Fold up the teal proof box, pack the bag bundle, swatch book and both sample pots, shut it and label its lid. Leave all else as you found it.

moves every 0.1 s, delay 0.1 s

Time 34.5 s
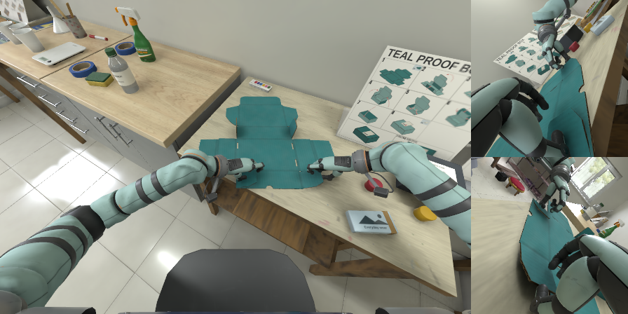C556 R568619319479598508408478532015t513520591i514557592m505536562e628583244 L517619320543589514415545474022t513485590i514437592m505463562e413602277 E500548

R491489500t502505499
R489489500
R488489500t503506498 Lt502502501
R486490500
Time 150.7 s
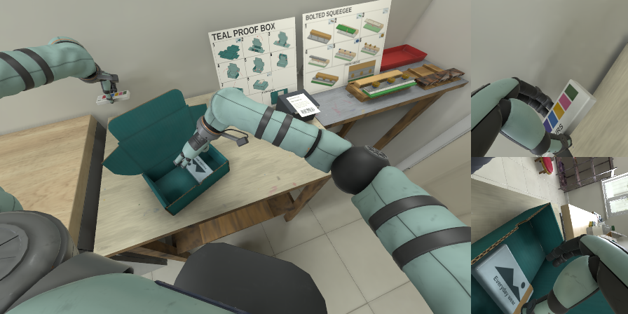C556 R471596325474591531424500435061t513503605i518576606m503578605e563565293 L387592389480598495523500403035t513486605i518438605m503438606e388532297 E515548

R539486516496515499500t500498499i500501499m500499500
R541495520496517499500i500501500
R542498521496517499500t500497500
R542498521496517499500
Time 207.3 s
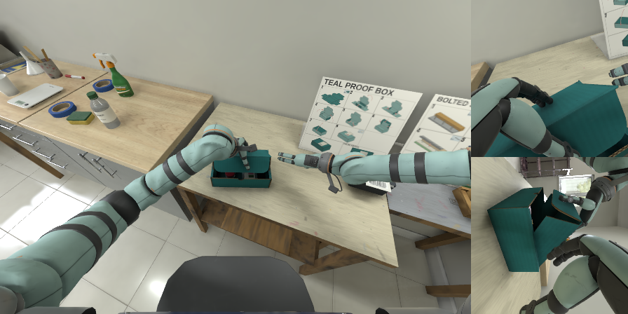C552 R554622351482574565405469510070t513498604i518580606m503581605e623547284 L514614346542591491497492400072t513504605i518422607m504416605e432598294 E500548

R497500513487513504500e493500509
R496500513487512504500e491499511
R494501513488512504500
R493501514488513503500
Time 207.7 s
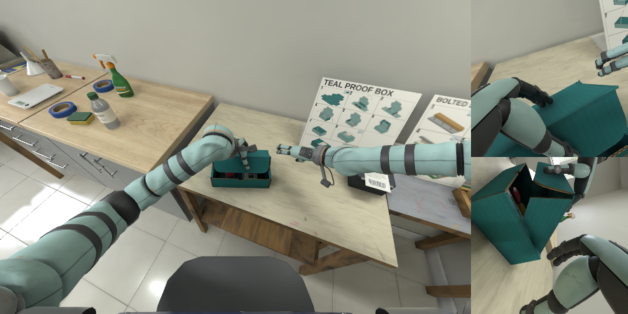C551 R553623357488585552412467533070t513498604i518580606m503581605e619546289 L514615346542591491497492400072t512504605i518422607m504416605e432598294 E500548

R492501514487513503500
R492502514487513504500
R492503514488513504500
R491503514488513504500
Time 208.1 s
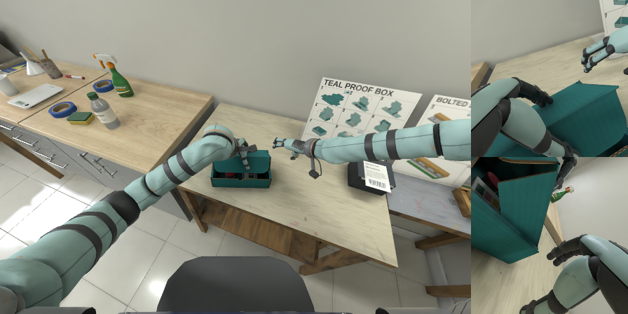C552 R550625363491593536423470556070t513498604i518580606m503581605e610540298 L514615346542591491497492400072t512504605i518422607m504417605e432598293 E500548

R490504513487513504500
R486507511488511503500
R476515506491508502500
R470522500495506501500
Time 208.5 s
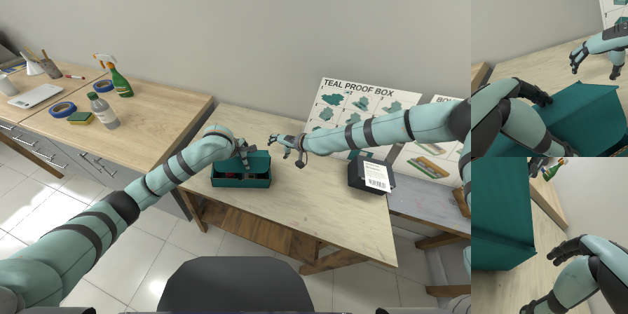C552 R545629367490597522434477571070t513498604i518580606m503581605e601538304 L514615346542591491497492400072t512504605i518422607m504417605e432598293 E500548

R479515498
R492504498
R499499498500500500500
L500500499t498494501
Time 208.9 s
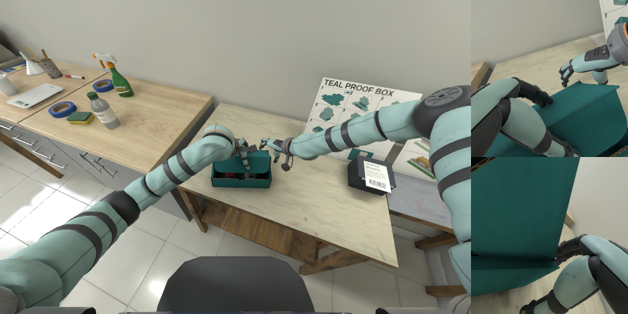C552 R538634367490598519437479575070t513498604i518580606m503581605e592540309 L514615346542590491497492400072t513504605i518422607m504417605e432598293 E500548

R500499498
R499499493
R499499489
R499498490
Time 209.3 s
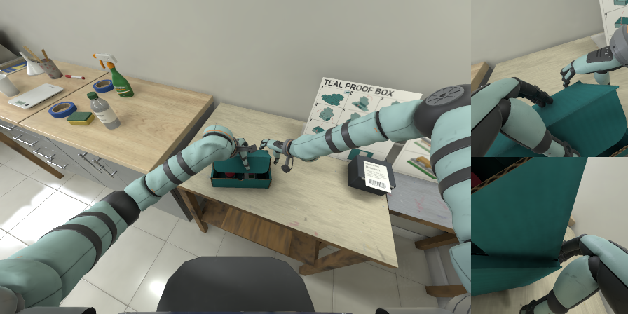C552 R538635364490598519437479575070t513498604i518580606m503581605e592540309 L514615346542590491497492400072t512504605i518422607m504417605e432598293 E500548

R500498493
L500502501503500500500
R499499498 L500505502506500500500
L499507502506500500500
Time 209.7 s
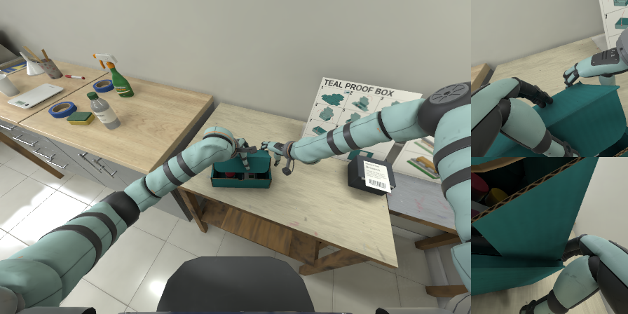C552 R538635363490598519437479575070t513498604i518581605m503581605e592539309 L514616347542591495497496400071t512504605i518422607m504419605e432599292 E500548

L499508501506500499500t499493501
L499509499506500499500
L499509498507500500500t499493501m500501500
L499510497508499500500t499494501m500501500
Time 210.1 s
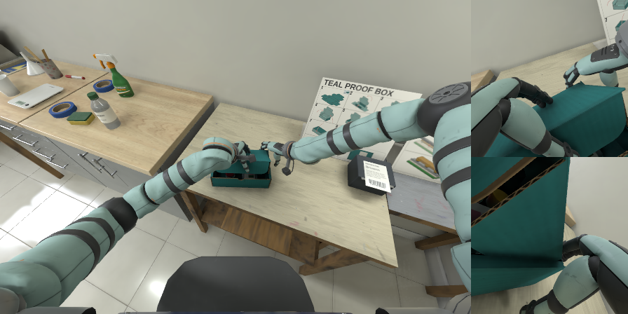C551 R538634363490598519437479575070t513498604i517582605m503581605e592539309 L514619347542590504497506400072t512504605i518422607m504418605e430602290 E500548

Ri501498500 L499510496508499500500
L499509495509500500500
L500508494509500500500
Ri501498500 L500505496505500500500t500493501
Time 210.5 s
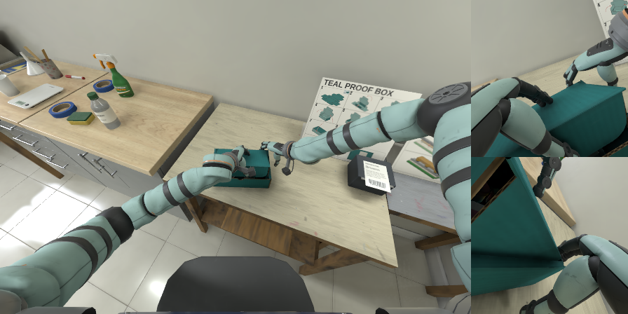C552 R538635363490598519437479575070t513498604i517581605m503581605e592539309 L514622345542589515497518402072t512504605i518422607m505416605e428605286 E500548

Lt500494501m499504501
hold
hold
R499499500i502499501 L499500496499500501500t500497501m499502500
R499499502 L499499493499500503500t501500500m500500499
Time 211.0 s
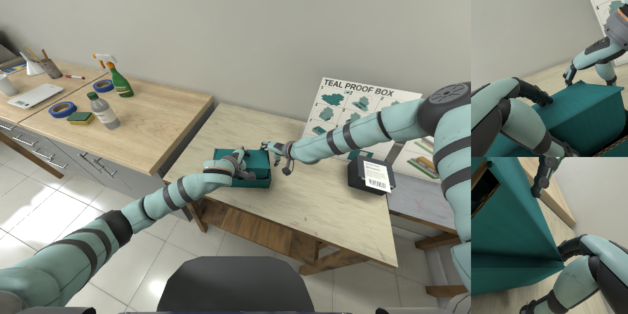C552 R538635363490598519437479575070t513498604i517580605m503581605e592539309 L514623345542589518497521402072t512503605i518421607m505415605e428606283 E500548

R499498503500501500500i501500501 L499498491499500503500t500501500i500499500m500500499
R500498503 L499499491498500503500t499501500i500499500m500499500
R502496503i499501500 L499502492496500502500t499503499i500498500
R503495503 L499506493494500501500t500503499i500498500m500498501
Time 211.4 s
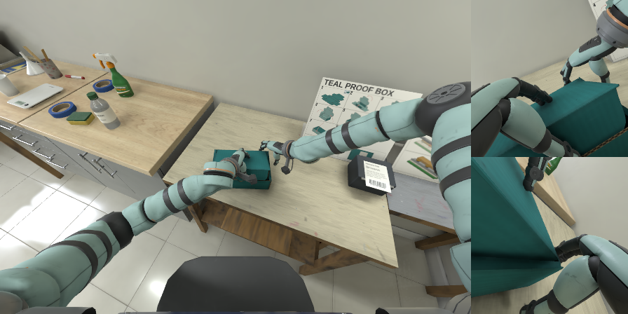C552 R538635364490598519437479575070t513498604i519580606m503581605e592539309 L513622341538591516496519402077t512505605i518418606m505412604e429607283 E500548

R503495503 L500510495494500501500t500504499i499499500m500499501
R503495503 L500511497494500500500m499501501
R504495504 L500510498
R504495503 L500508499m498503502
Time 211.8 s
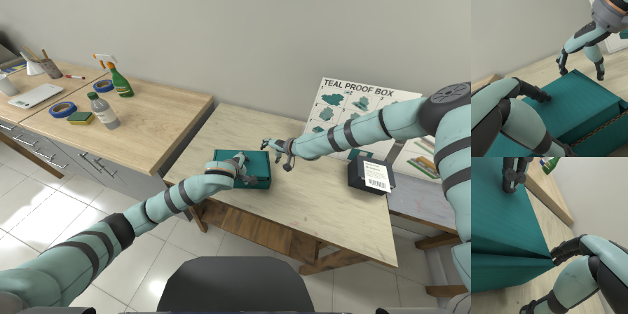C551 R539633366490598519438479575070t513498604i518580606m503581605e593539309 L513626340538592510496512401081t512509604i518416606m506407604e430608282 E500548

R502496501 Lm498504502
hold
Lm498505501
hold
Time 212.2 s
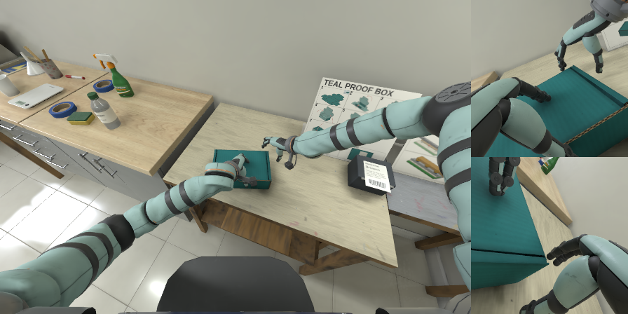C552 R540632367490598519438479575070t513498604i518580606m503581605e594538308 L513627340538592510496512401081t512509604i517416606m506407604e429608282 E500548

Lm498506501
Lm498506502
R499499500 Lm498507502
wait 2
R509478499t500503500i500499499m500497500 L500495499m497508502
R521460497501501500500t500509500i500493499m500491500 L499486499t501495501m497509502
R529462487504505501500t500512500i500489500m500488500 L498472499502502500500t501493501i500502500m499506501e499493510
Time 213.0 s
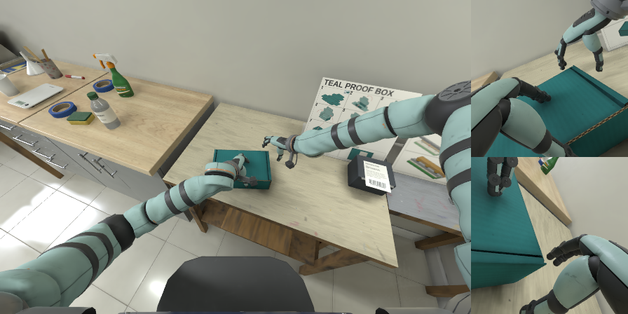C552 R543626367490598520438479575067t513499604i518579605m503579605e597531305 L513626339538592509496511401081t512509604i517416606m504413606e430608282 E500548

R533472478507509501500t500512500i500488500m500488500 L496463500506504500500m500504500e493489512
R534484471509511502500t500512500i500487500m500488500e531489475 L489470503508509501500t500496500i500502499e482486511
R534493468510513502500t500502500i500498500m500499500e533501474 L482481506508514502500t500496499i500503499m500503499e469482509
R534498467510514502500t501511498i500493499m500496499e535511472 L480491507507516502500t500496500m500503500e464480507
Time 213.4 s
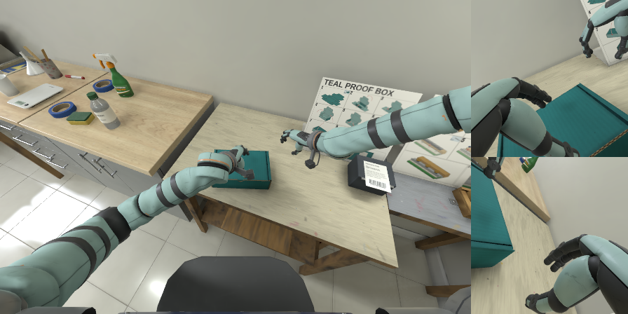C552 R557616358492594532450468580039t513513605i518565605m503565605e610525295 L510613341538592514486520403071t513501605i517419606m503418606e422602287 E500548

R533498467511515503500t500501500i500496500m500496500e538520466 L479495508506516501500t500496500i500505500m500504500
R533498467511515503500t500503500m500495500e539526460 L479497508506517501500t500495500i500506500m500505500
R535497466511515502500t500504500i500497500m500499500e533523460 L479497508506517502500t500495500i500506500
R535497466512514502500t501517497i499490498m500496499 L479497507506517502500t500496500i500505500m500505500
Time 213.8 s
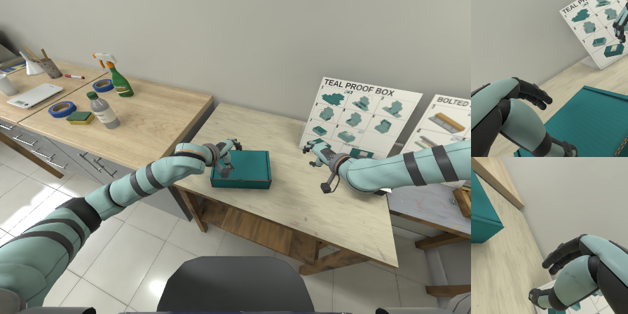C552 R572615344497588548470454583032t513517604i518561605m503561605e626534277 L501612344539591513461529412060t513496605i517425605m503423606e407592288 E500548

R534498466512514502500t500502500i500498500m500499500 L479497507506517502500t500495500i500506500m500505500
R533499467511515502500t500496501i500502501e516516470 L478499508506517502500i500506500m500505500
R533498468512515502500e513514473 L478498508505517502500t500496500i500505500m500505500
R534499467512515502500 L479497507505517502500t500496500i500505500m500505500
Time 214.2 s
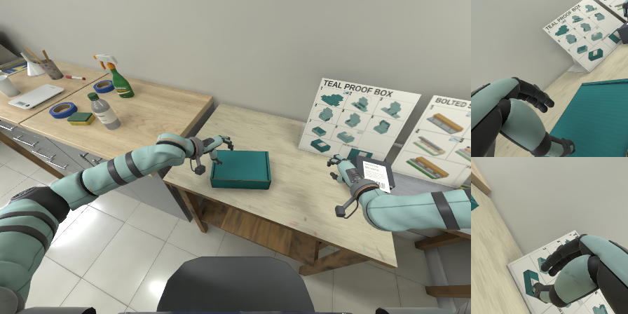C552 R588614330507578562489439578026t513521604i518559605m503560605e633539265 L492611348539592512439535429049t513491604i517431605m503428606e396579290 E500548

R534498467512515503500i500501500 L479497508506517502500t500496500i500505500m500505500
R534498467512515503500 L479497508506516502500t500496500i500505500m500505500
R534499467511515502500 L479497508506516502500t500496500i500505500m500506500e497486501
R534502470511515502500 L479497508506517502500t500496500i500505500m500506500e501502498
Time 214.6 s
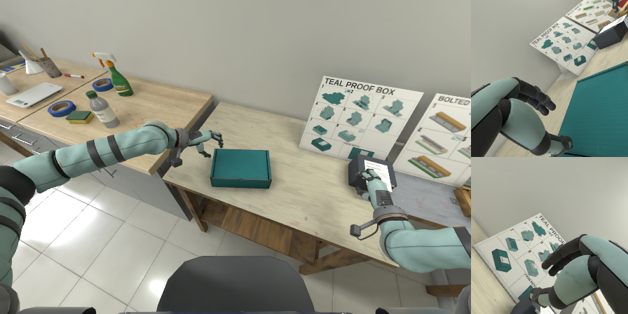C552 R603613316518567572508426567030t513518605i518560606m503560605e636542257 L483610352538592510423538449039t513487604i517437605m503434606e392566291 E500548

R533508476511514502500 L480497507506518502500t500496500i500505500m500506500
R527522493508510501500 L481498507506518502500t500496500i500505500m500506500
R520533509504506500500 L482497507506516501500t500496500i500505500m500506500
R510523510 L489498504503510501500t500496500i500505500m500506500
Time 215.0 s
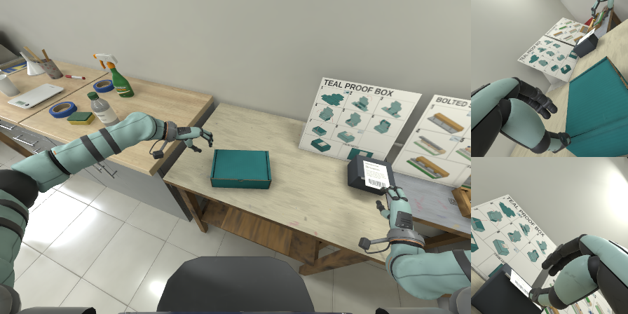C551 R617620311529558576520418554030t513518605i518560606m503560605e635553260 L474609356538592509412539475028t513483605i517443605m503441606e394572291 E500548

Lt500495500i500505500m500506500
R500499498 Lt500495500i500505500m500506500
L499498497t500495500i500505500m500506500
Lt500495500i500505500m500506500
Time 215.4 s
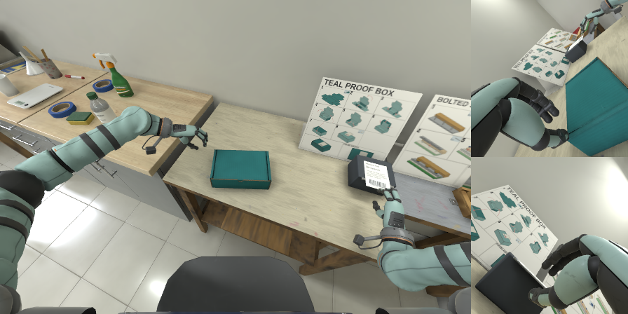C552 R618624312530557576521418553030t513518605i518560606m503560605e634554260 L472609357538592508410539480018t513478605i517448605m503448606e394572290 E500548

Lt500495500i500505500m500506500
Lt500495500i500505500m500506500
Lt500495500i500506500m500505499
Lt500495500
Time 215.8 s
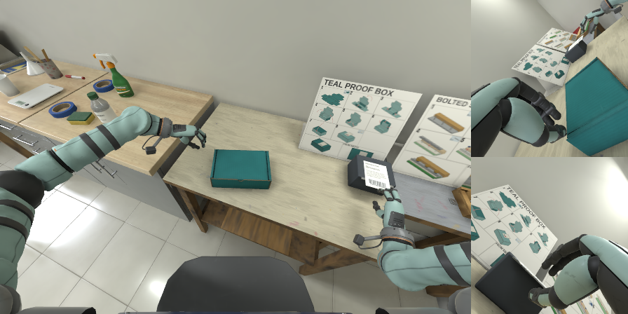C552 R618624313530557576521418553030t513518605i518560606m503560605e634554261 L472609357538592508410539480005t513472605i517454606m503456606e394572291 E500548

R502500506 Lt500495500
R506502518 Lt500495500m500501500
R508502524 Lt500494500
R507500521 Lt500492497i500506498m500503499
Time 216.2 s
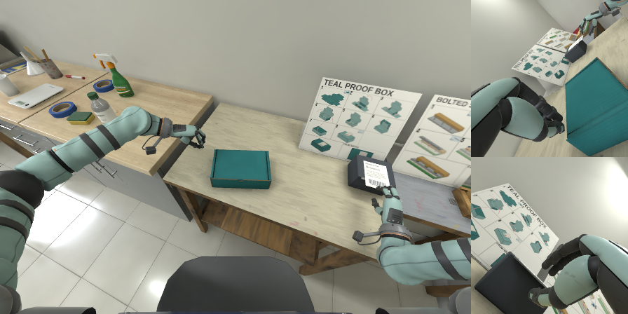C551 R620625318530557576521418553030t513518605i518560606m503560605e633554264 L472609357538592508410539480000t513467605i517457606m503458605e394572291 E500548

R504498512 Lt501485494i499511496m501505498
R502497504 Lt501494497i500505498m500502499
Lt501497499i500502499m501500500
Lt501497499i500503499m499500500
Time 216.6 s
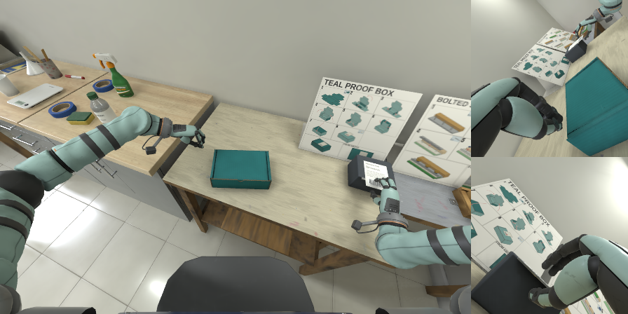C552 R622625323530557576521418553030t513518605i518560606m503560605e633554264 L472609357538592508410539480000t512464604i518458605m504460605e394572291 E500548

Rt500506500i500494500m500496500 Lm500501500
Lm500501500
Rt500506500i500494500m500495500
Rt500505500i500494500m500495501
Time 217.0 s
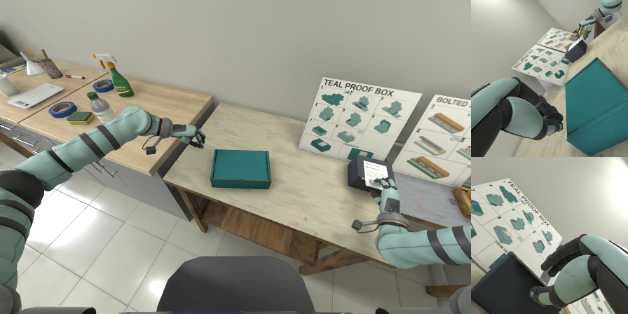C552 R622625323530557576521418553021t513522605i518555606m503557605e633554265 L472609357538592508410539480000t512465604i518458605m503460605e394572291 E500548

Rt499505500i500494500m500495500 Lt500497499i500503499
Rt499505500i500494500m500495500
Rt500505500i500493500m500494500 Li500502499
Rt500505500i500493500m500495500
